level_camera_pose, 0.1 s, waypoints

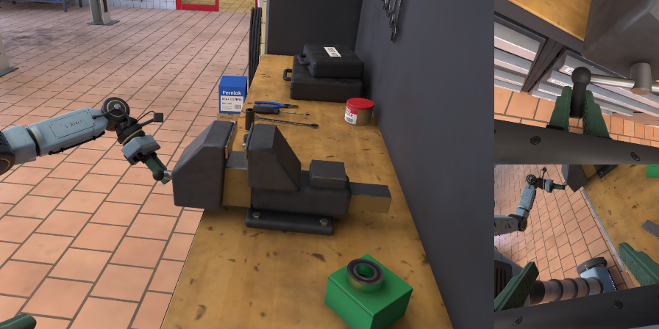R -179 172 156, -5 64 76, 89 38 -26, 110. L -197 550 863, 64 68 -34, -12 -35 -93, 16. Camera 1449, 1 51 86, 100 -2 0
R455543289495564576589538474110 L451637466564568466488465407016

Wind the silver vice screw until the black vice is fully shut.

L451624470564569466488465407011
